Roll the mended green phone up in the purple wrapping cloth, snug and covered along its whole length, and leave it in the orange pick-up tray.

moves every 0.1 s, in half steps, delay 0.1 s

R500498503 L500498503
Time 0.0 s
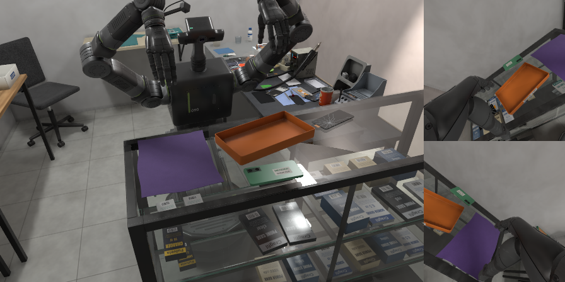C533 R467588482500600500528500404096t515488623i521606624m504606625r487607622l472604602e399587522 L546580517500600500472500596096t515512623i521394624m504394625r487393622l472396602e586581581

B501495496
B504483487
B507468475
B509456466
B509449461
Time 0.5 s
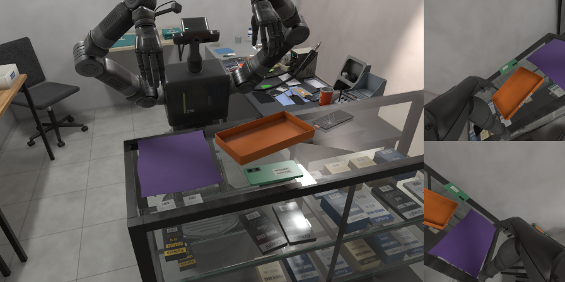C533 R455588479499600500523500403096t515488623i521606624m504606625r487607622l472604602e391587522 L536580511499600500477500597096t515512623i521394624m504394625r487393622l472396602e579581574

B509450463
B508460470
B505475481
hold
hold
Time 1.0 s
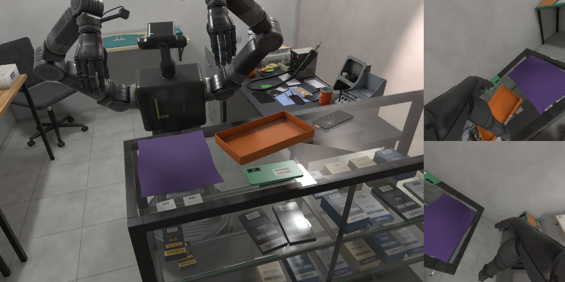C533 R420589473501600500512500401096t515488623i521606624m504606625r487607622l472604602e362587524 L503580496501600501487500599096t515512623i521394624m504394625r487393622l472396602e555582553

hold
hold
hold
hold
hold
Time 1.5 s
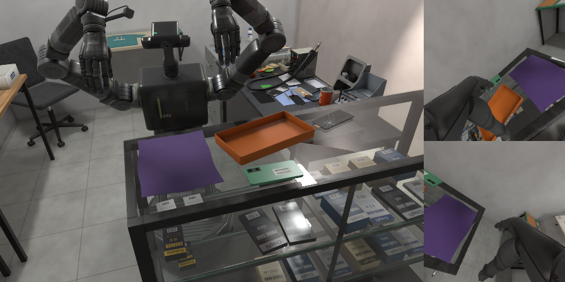C533 R422588473500600500513500401096t515488623i521606624m504606625r487607622l472604602e362587524 L506580496500600500487500599096t515512623i521394624m504394625r487393622l472396602e555582553

hold
R503496505
hold
hold
hold
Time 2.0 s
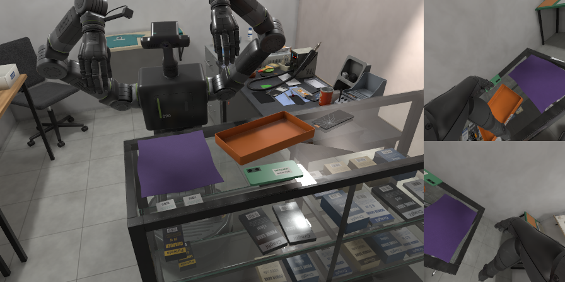C533 R422588473500600500513500401096t515488623i521606624m504606625r487607622l472604602e361587524 L506580497500600500487500599096t515512623i521394624m504394625r487393622l472396602e554581553

Rr500497501
Ri501500500m501500500r500476499l501488505
Ri502500500m502500500r501442481l504457504
Ri502500500r502440455l507437480
Rr503463450l506451456
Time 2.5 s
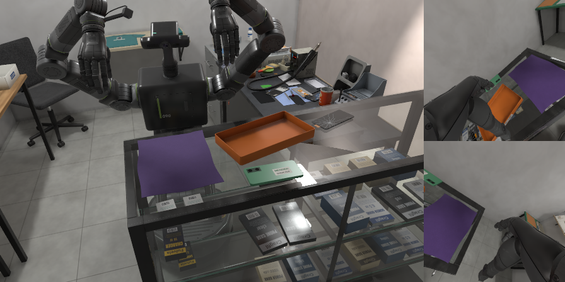C533 R422588473500600500513500401096t515488623i522605624m505606625r488562613l474574609e361587524 L506580496500600500487500599096t515512623i521394624m504394625r487393622l472396602e554581553

Rr501489468l502478458
Rr501499489l500498477
Rl500500494
Rr500501495l501501496
Lr500504501
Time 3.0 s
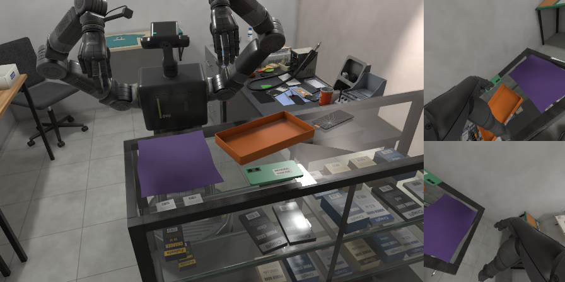C533 R422588473500600500513500401096t515488623i523606624m506606625r490539570l478538562e361587524 L506580496500600500487500599096t515512623i521394624m504394625r487393622l472396602e554581553

Li501500500m501500500r500524499l501512505
Li502500500m502500500r501558481l504543504
Li502500500r502559455l507563480
Lr503537450l506549456
Lr501511468l502522458
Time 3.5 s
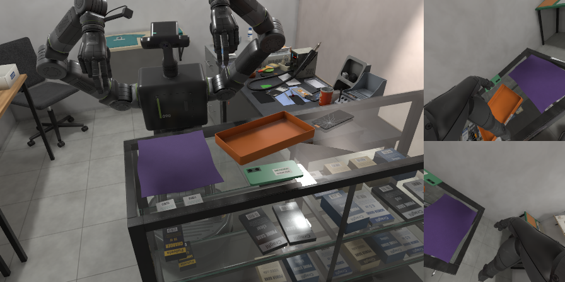C533 R422588473500600500513500401096t515488623i523606624m506606625r490540566l479539560e361587524 L506580496500600500487500599096t515512623i523395624m506394625r489457590l478453596e554581553

Lr501501489l500502477
Ll500500494
L505506494r500499495l501499496
L520528462500498500500
L535552431r500500498
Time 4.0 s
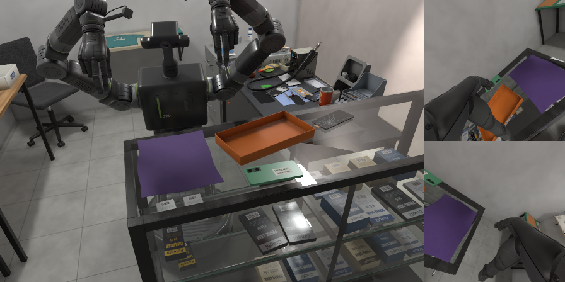C533 R422588473500600500513500401096t515488623i523606624m506606625r490540566l479539560e361587524 L506581495500600500487500599096t515512623i523394624m506394625r490460568l479462561e555582553

L544564412500496500500r500500499
L544566412e522536472
L543564414500496500500
L542562418
L543562417497496500500
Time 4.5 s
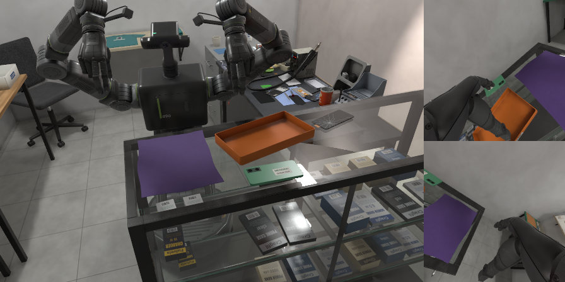C533 R422588473500600500513500401096t515488623i523606624m506606625r490540566l479539560e361587524 L517597474500600501484499599096t515512623i523394624m506394625r490460566l479461560e560590545

L543564414
L543564414497496500500e504532470
L542564416
L540562417500496500500
L542562416
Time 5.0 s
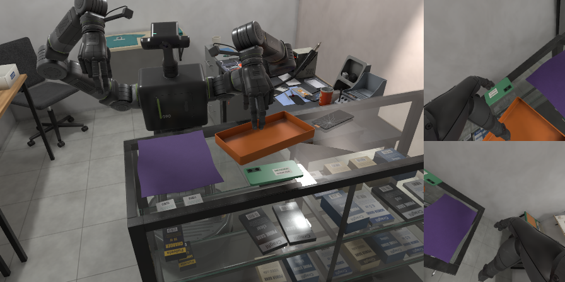C533 R422588473500600500513500401096t515488623i523606624m506606625r490540566l479539560e361587524 L527613453500600500482500598096t515512623i523394624m506394625r490460566l479461560e562599537

L540562417498498499500
L539562419498498499500
L538560420e476530460
L534552432
L520530459
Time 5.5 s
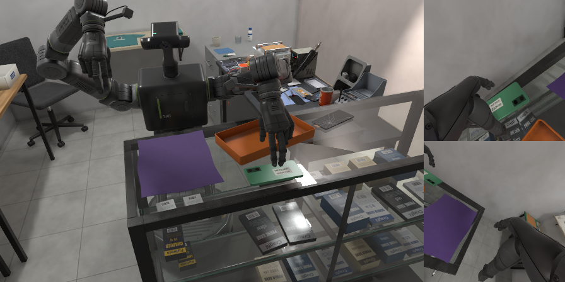C533 R422588473500600500513500401096t515488623i523606624m506606625r490540566l479539560e361587524 L538629432500600501480499598096t515512623i523394624m506394625r490460566l479461560e557607527

hold
hold
hold
hold
hold
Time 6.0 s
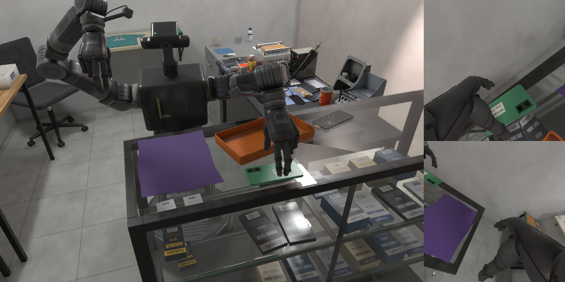C533 R422588473500600500513500401096t515488623i523606624m506606625r490540566l479539560e361587524 L539632429500600500480500598096t515512623i523394624m506394625r490460566l479461560e556609524

hold
L498496503
hold
hold
L500496503
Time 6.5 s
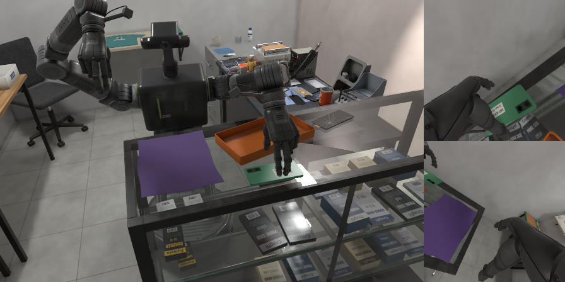C533 R422588473500600500513500401096t515488623i523606624m506606625r490540566l479539560e361587524 L539632429500600500480500598096t515512623i523394624m506394625r490460566l479461560e556609524

hold
L500498503
L499514504
L500538503
L500550503
L502546501
L500532503
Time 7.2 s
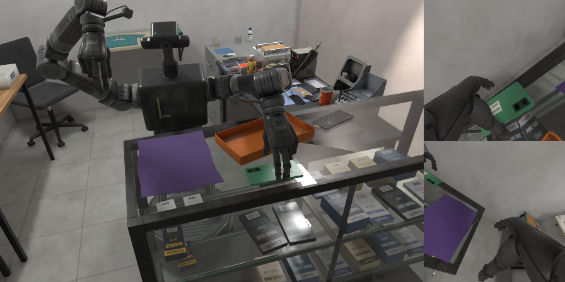C533 R422588473500600500513500401096t515488623i523606624m506606625r490540566l479539560e361587524 L539638429500600500480500598096t515512623i523394624m506394625r490460566l479461560e558612524

L500518503
hold
L499500502
hold
hold
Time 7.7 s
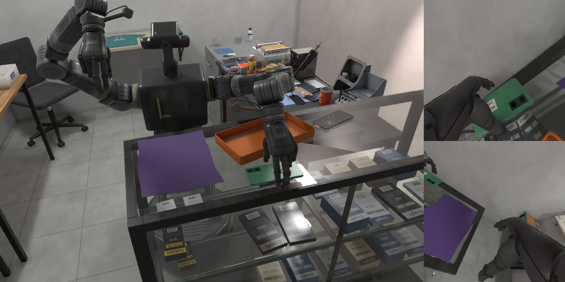C533 R422588473500600500513500401096t515488623i523606624m506606625r490540566l479539560e361587524 L539643429500600500480500598096t515512623i523394624m506394625r490460566l479461560e560614525

hold
Lt500496501i500507501m500504500
Lt500491501i500513501m500509500
Lt500489501i501514501m500512500
Lt500487500i501512500m500512500
Lt500488500i500504500m500512500
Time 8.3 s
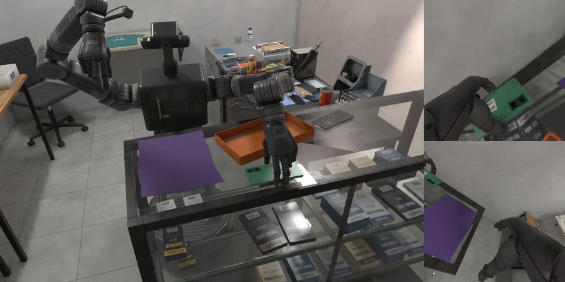C533 R422588473500600500513500401096t515488623i523606624m506606625r490540566l479539560e361587524 L539643429500600500480500598081t515502624i524409626m506404625r490460566l479461560e560615525

Lt500494500i500504500m500505500
Lt500501500i500499500m500505500
Lt500491501i500503500m500503500
Lt500482500i499507500m500506499r500500497l500500498
Lt501473499i499512500m500510499l501500497
Lr500500497
Lt501476498m500511499r500500497l501499497
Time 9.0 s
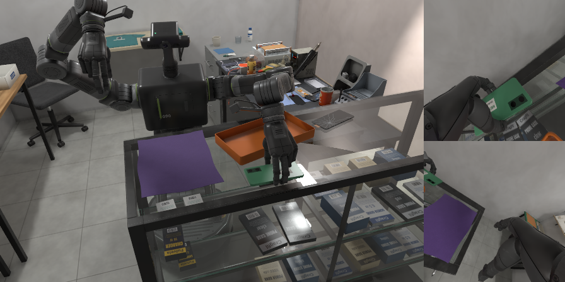C533 R422588473500600500513500401096t515488623i523606624m506606625r490540566l479539560e361587524 L539643429500600500480500598070t515496624i524411625m506411625r490460564l479461558e560615525

Lr500500497
Li499512500r500500497l500500498
Lr500500497l500500498
hold
Lr500499497l500499498
hold
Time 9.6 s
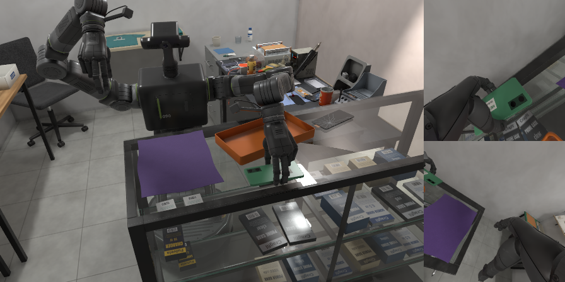C533 R422588473500600500513500401096t515488623i523606624m506606625r490540566l479539560e361587524 L539643429500600500480500598070t515495624i524411625m506411625r490460558l479460553e560615525

hold
Lr499499499l500499499
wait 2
L499494502r500498499
L499484502
L498468503
L499446504e480474497
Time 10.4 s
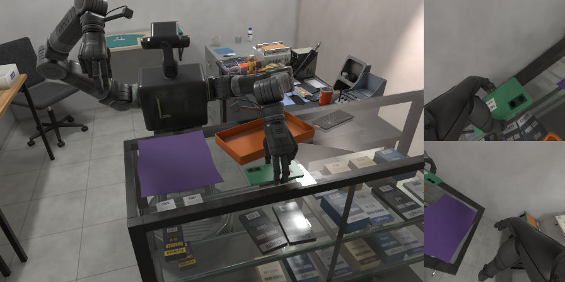C533 R422588473500600500513500401096t515488623i523606624m506606625r490540566l479539560e361587524 L539641428500600500480500598070t515495624i524411625m506411625r490457556l478459551e560614524

L499430504e471466495
L499420504
L498430503
L499456502
hold
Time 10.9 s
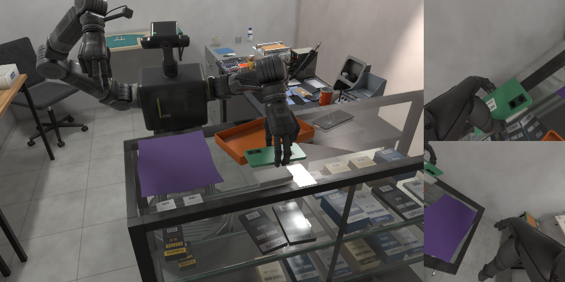C533 R422588473500600500513500401096t515488623i523606624m506606625r490540566l479539560e361587524 L539626429500600501480499598070t515495624i524411625m506411625r490457556l478459551e554607524

hold
hold
hold
hold
hold
L499496504
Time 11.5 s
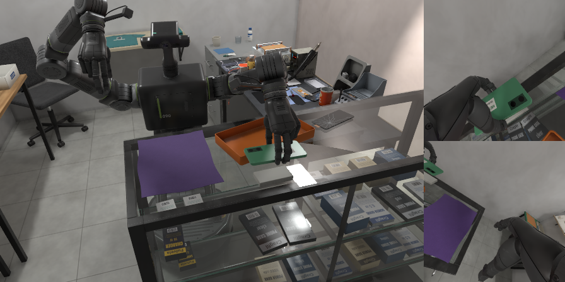C533 R422588473500600500513500401096t515488623i523606624m506606625r490540566l479539560e361587524 L539625429500600500480500598070t515495624i524411625m506411625r490457556l478459551e553607523

hold
hold
hold
R487530482500492497500t500504501i501493501m500496500 L457498519
R474562462499484494500t500509501i501488501m500491500 L416500535500498500500
R463584447502480491500t500511501i500486501m500488500 L387500546e497482510
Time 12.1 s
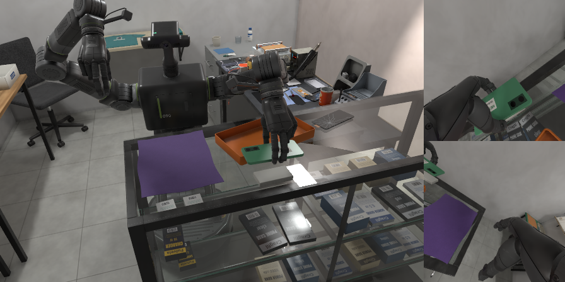C533 R421592471501600500516500401096t515490624i524601625m506604625r490540566l479539560e360588523 L535625431500600500480500598070t515495624i524411625m506411625r490457556l478459551e553606524

R461582446502478491500t500513500i500488500m500488500 L384500546t502477499e488480506
R466582447501478493500t500512500i500489500m500488500 L387500548e482478503
R469580449499478492500t500513500i500489500m500488500 L391502546e474480497
R469580449499480492500t500514500i500489500m500488500 L394500546e466480491
R470576451501480493500t500512500i500489500m500488500 L391502546500498500500e459478490
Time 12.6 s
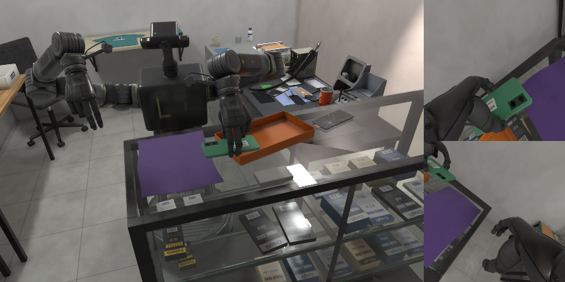C533 R413613457508600502534499406058t515510624i524581626m506584625r490540566l479539560e348605519 L507626441500600500479500598070t515496624i524411625m506411625r490457556l478459551e551602525

R481548469t500509500i500495500m500490500 L393506545
R493518489t500502500i500496500m501495500 L395514545
Rt500502500m501497500 L402524542
Ri500497500 L408532542
Rt500509499i499495499m500495499r500500498l500500498 L410538539e454496484
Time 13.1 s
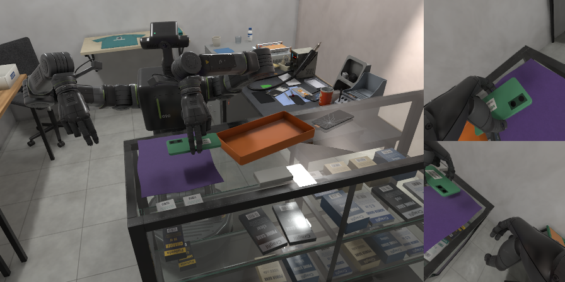C533 R409621452510599503540499409038t515520624i524572626m507573625r490540566l479539560e344612518 L481630452501600500478500598070t515496625i524411625m506411625r490457556l478459551e540597522

R502498501t500501500i500499500m500499500r501500500l500501500 L417538536e453494485
Ri500502500m500501500r500500501l500500501 L446524526
Rr500500501l500500501 L479508514
hold
hold
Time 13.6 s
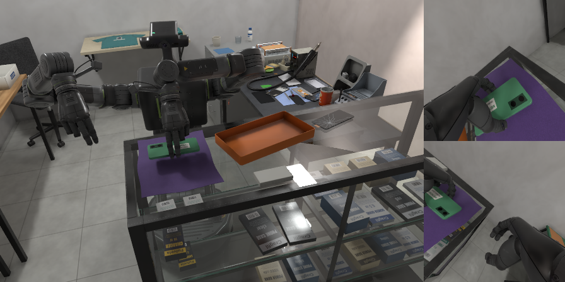C533 R409621452510599503540499408036t515521624i524572625m507572625r490540566l479539560e344612518 L467637457501600500478500598070t515496625i524411625m506411625r490457556l478459551e532596519

hold
hold
hold
R502494504
R503494505
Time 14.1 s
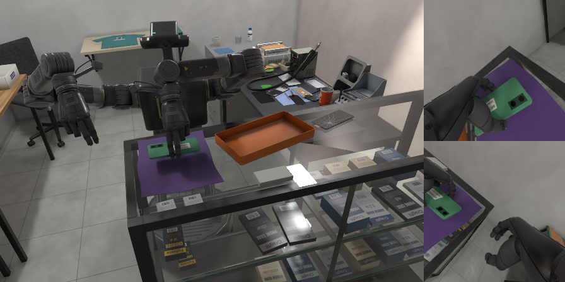C533 R409621452510599503540499408036t515521624i524572625m507573625r490540566l478539560e344612518 L467637457500600500478500598070t515496625i524411625m506411625r490457556l478459551e532597519

hold
hold
hold
L500512503
L499528504
L500536503
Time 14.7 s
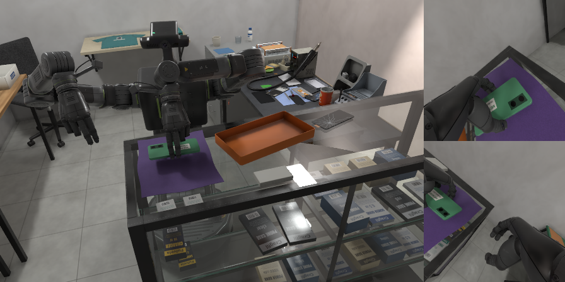C533 R409621452510599503540499408036t515521624i524572625m507573625r490540566l478539560e344612518 L467639457500600500478500598070t515496625i524411625m506411625r490457556l478459551e532597519

L502530504
L503522502
L502514504
hold
L502500501
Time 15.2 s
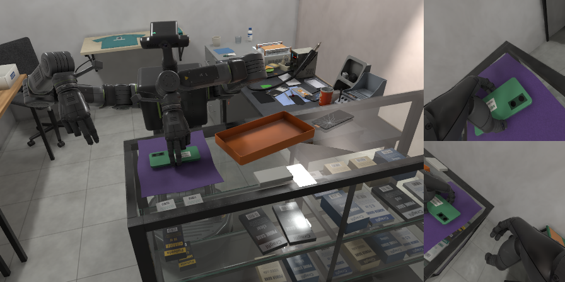C533 R409621452510599503540499408036t515521624i524572625m507573625r490540566l478539560e344612518 L467646458500600500478500598070t515496625i524411625m506411625r490457556l478459551e533600518

Lt501476498
hold
L502498504
Lt501478499i499510500m500509499r500500501
L502494504t500490501i500503501m500503500r500501502l500500502
Lt500503500i500495500m500495500r500501505l501503505
L502492501t500508500i500493500m500493500r500502505l500502504
Lt500509499i500493499m500493499l500501503
L502494501t500506500i500496500m500496500r500500502l500500502
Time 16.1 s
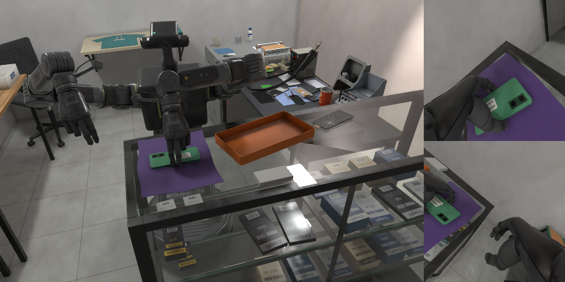C533 R409621452510599503540499408036t515521624i524572625m507573625r490540566l478539560e344612518 L467645458500600500478500598077t515498625i524406626m506407625r490458561l478461555e533600518

L503490502t500501500i500499500r500500502
L503480502r500500502l501500502
L502470504i500501500m500501500r500500502e495486509
L500462503r500500502l501500502
L500468503
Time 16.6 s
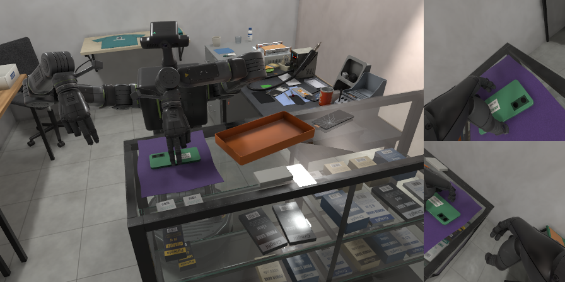C533 R409621452510599503540499408036t515521624i524572625m507573625r490540566l478539560e344612518 L467642457500600500478500598085t515503625i524403625m506403625r490459564l479461558e533598518

L502480501l500500501
Lr500501501
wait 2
L502498504
R506500499 L506498499t500498500i500503500m500503500
R533512481 L524500483499504504500t500493500i500508500m500508500
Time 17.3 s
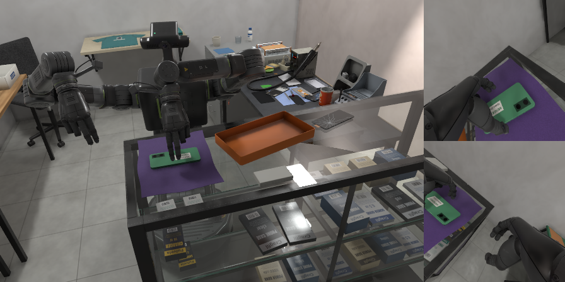C533 R409621452510599503540499408036t515521624i524572625m507573625r490540566l478539560e344612518 L467638457500600500478500598085t515503625i524403625m506403625r490460566l479461560e532597519

R565526457 L544504461498508506500t500489500i500512500m500512500
R588536445500498500500 L560508448498510506500t499489500i500512500m500512500
R591540440 L562508445498512506500t499490500i500512500m500512500
R587538442e566496453 L560506448498512506500t500490500i500512500m500512500e534526499
R585536445 L555504450498512506500t500491500i500505500m500505500
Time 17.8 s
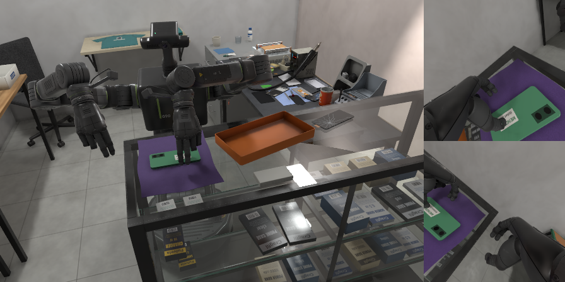C533 R424628442510599503541499409036t515521624i524572625m507573625r490540566l478539560e354612509 L476640448497600499485500599057t515490625i524419626m506418625r490460566l479461560e539602518

R584534446 L555504450498510506500t500492500i500505500m500505500
R585536445 L554506451498510506500t500497499i500504499m500503499
R585538445 L553508453498510506500i500503500m500502500
R580538448 L548508459498510503500t500499500i500501500m500501500
R564536459 L538512469498508503500t501491499i499504500m500504500r500500498l500500499
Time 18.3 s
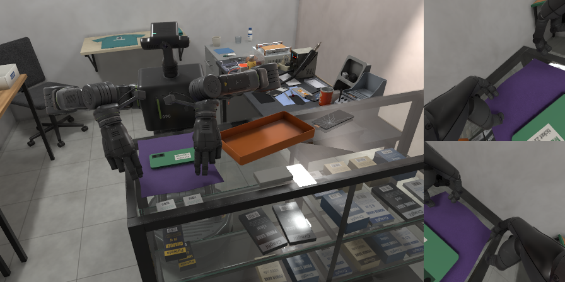C533 R445637428510599504541499409036t515521624i524572625m507573625r490540566l478539560e373612498 L490641435492600499494501600038t515481624i524428625m506427625r490460566l479461560e546609518

R542536472 L525516479t500499500i500499500m500501500r500500501l501500500
R521528486 L510518490499502502500t500500501i500499500r500500501
R507518498 L502514497t499503500r500500501l500500501
R500506503 Lt500501500
L499502504
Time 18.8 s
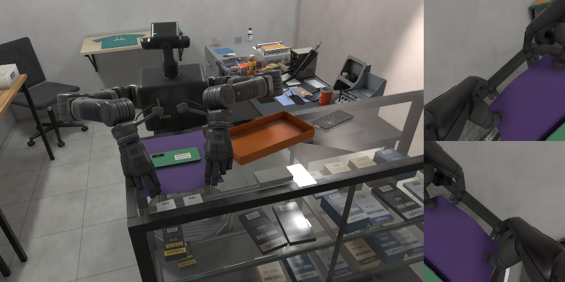C533 R455646421510599503541499409036t515521624i524572625m507573625r490540566l478539560e383616494 L495646430490599498498501600036t515479625i524428625m506428625r490460566l479461560e548614517

hold
R499502502m499500500
hold
R498502503t500505500i500495500m500495500 Lt500496500i500505500m500505500
R498502506 L498500506
R498502509i500495500 L498502509i500505500
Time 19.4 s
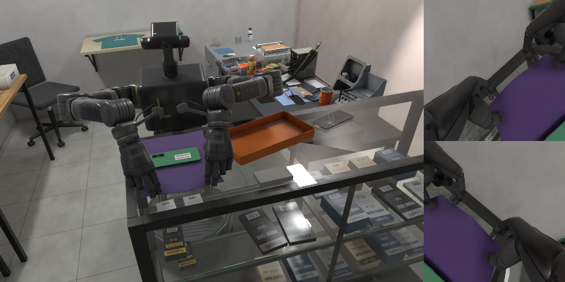C533 R455646421510599503541498409034t515522624i524571625m506572625r490540566l478539560e383616493 L495646430490599498498502600034t515478624i524429625m506429625r490460566l478461560e548614517

R498502509t500504500i500495500m500495500 L498500509t500497500i500505500m500505500
R498502509t500504500i500495500 L498500509t500497500i500505500
R498502509i500495500m500496500 L498500509i500505500m500504500e502494504
R497502510t500504500i500494500m500496500 L497500510t500497500i500505500m500504500
R497502510t500503500i500494500m500496500 L497500510i500505500m500504500
